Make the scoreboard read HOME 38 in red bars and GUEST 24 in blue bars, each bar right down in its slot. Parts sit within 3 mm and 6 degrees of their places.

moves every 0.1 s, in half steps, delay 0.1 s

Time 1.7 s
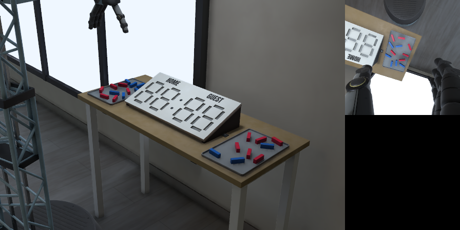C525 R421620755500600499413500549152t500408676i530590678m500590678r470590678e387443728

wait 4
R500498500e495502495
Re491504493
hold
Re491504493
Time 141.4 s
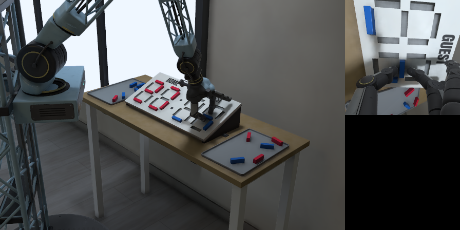C525 R533685649529592528567460563028t500472676i530616664m500524678r470614666e472518594

R521468481i500506495r500508494
R545468471500502503500
R573474465496504507500r500508494
R596482462492506511500i500502498r500505496
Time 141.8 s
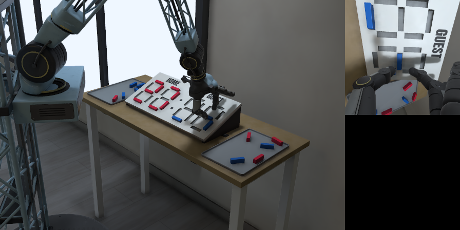C525 R538679645528592528568461562033t500470676i530623659m500527678r470619662e469515596

R609490466490510513500r500504496
R610498465490512513500i500503497r500503497
R610506465490512513500
R610510468489510511500
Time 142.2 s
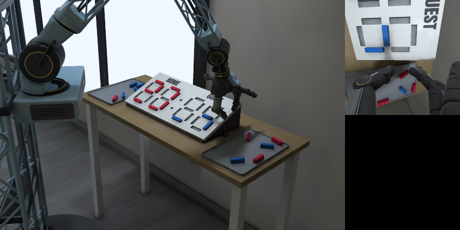C525 R560677638521596521575471559033t500470676i530622659m500527678r470624658e476522610

R610516468489510511500
R609520469489510511500
R607526471489510511500i500504496
R603532472487510510500
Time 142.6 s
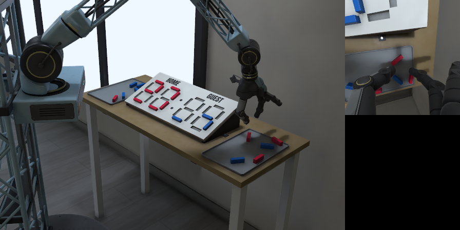C525 R582681631512598512581483556033t500470676i530622659m500527678r470625657e488539617

R590538477490510507500
R573542480493508504500
R549542484496504501500
R528538491
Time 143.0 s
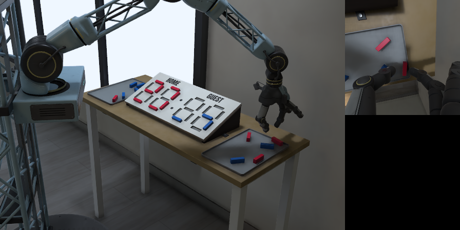C525 R599689626506600505585492552033t500470676i530622659m500527678r470625657e499557620

R511524497
R501514499
R500504500
hold
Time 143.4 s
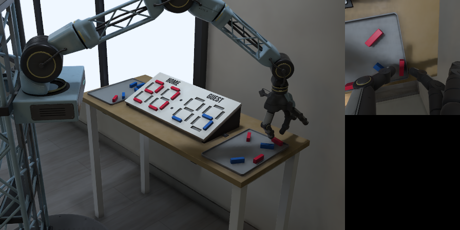C525 R602693626507600505585492552033t500470676i530622659m500527678r470625657e500560620

hold
hold
R500514500t500503500i500502498m500496500
R501526499t500505500m500495500
R501530499m500495500
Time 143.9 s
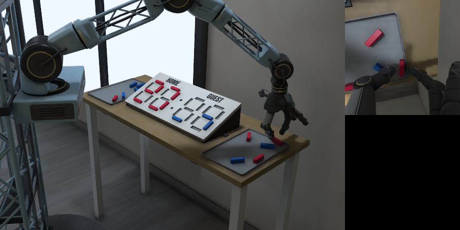C525 R602695626507600505585491552030t500471676i530622660m500525678r470625657e501562619

R500520500t500505500i500503497m500495500
R499510501t500505500m500495500
Rm500495500
R500502500t500504500m500495500
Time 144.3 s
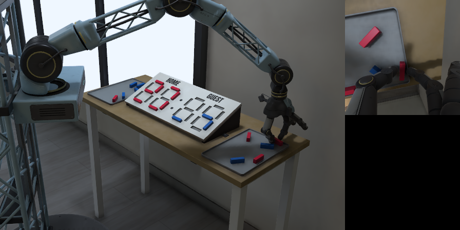C525 R602699626507600505585491552019t500477676i530621661m500519678r470625657e502564619

Rt500504500m500500499
Rt500504500m500500499
R499498499t500504500
R499488499t500504500
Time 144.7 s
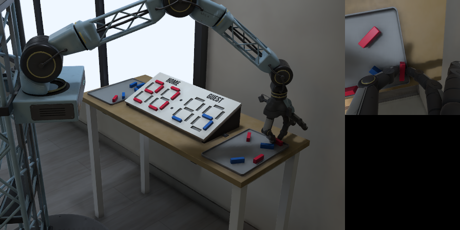C525 R602699626507600505585491552015t500481676i530620661m500519678r470625657e502564619

R497474500t500504500
R493452504t500504500m500500501
R483434511500496500500t500504500m500501500
R462420522501486499500t500504500
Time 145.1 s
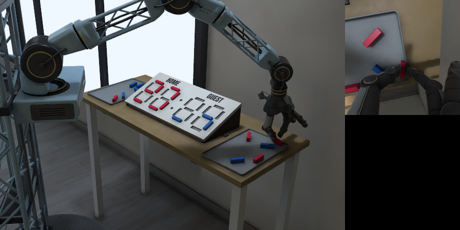C525 R601694626507600505585491552011t500485676i530620661m500519678r470625657e500560619

R439418530501476496500t500504500
R424430537501470496500t500499500m500498500
R416448543503464494500t500501499i500502498m500495499r500496504
R413466546501460493500t500501500i500504496m500499500r500500501e442422499
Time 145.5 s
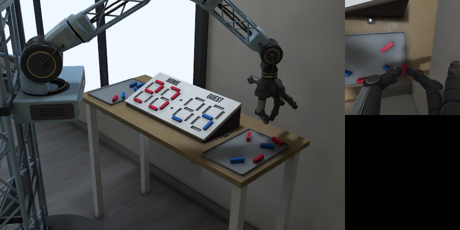C525 R588677633510599508574488566008t500488676i530620661m500519678r470625657e487538619

R409472548501460493500t500503500m500497500
R406478550501460493500m500496501r500501499
R407486549501462493500
R406492548501462490500m500495500
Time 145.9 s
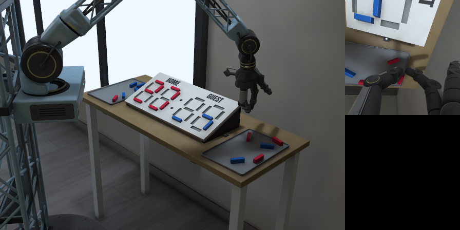C525 R572672642513599512555483582003t500490675i530620661m500516678r470623658e478527618

R406496550501460490500m500494500
R406498550500460492500m500494500
R407500549500462492500t500499500m500497499
R406504550500462489500t500504499i500503497m500494497r500500499
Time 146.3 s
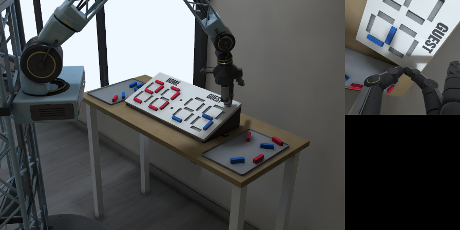C525 R551671653517597516525480595000t500490676i530620661m500511679r470623659e467515615

R406506550500462489500i500501499r500498502
R406508550500462489500i500499500m500495498r500497503
R406510550498462487500i500499500r500498502
R404512552498462487500
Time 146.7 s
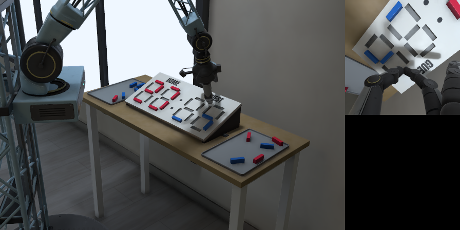C525 R531672663520596521497479598000t500491676i530616665m500510678r470619662e460510615

R404512552498462487500i500502498r500498501
R407514549498462487500t500502499m500495498
R406514550497462486500
R407516552497464486500i500505496m500496498r500503498
